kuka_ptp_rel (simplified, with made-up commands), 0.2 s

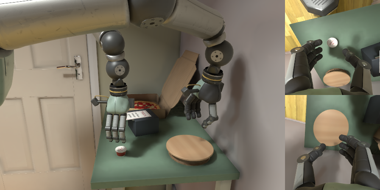R joints 103 24 -117 59 -69 32 37, 678 -202 148, 0 23 -97, -2 97 23, 36, tips 0 -28 145, 23 26 146, 0 26 146, -23 26 146. L joints 102 -1 -110 98 -68 9 63, 438 -68 86, 0 0 -100, 58 81 0, 55, tips 0 37 145, 23 -35 146, 0 -36 147, -23 -36 147. Torso joints 717. Base. Camera 223 -703 440, 41 86 -30, 90 -43 0

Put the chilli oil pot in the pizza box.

R: PTP_REL {A1 -0.01, A2 -0.06, A3 -0.03, A4 -0.08, A5 0.00, A6 0.03, A7 -0.02}
R: GRIP(35.8)
L: PTP_REL {A1 -1.03, A2 -0.34, A3 -0.76, A4 -0.71, A5 0.57, A6 -0.84, A7 -0.39}
L: GRIP(55.2)
SET_base({forward 0.0, left -0.1, turn_left 0.04})
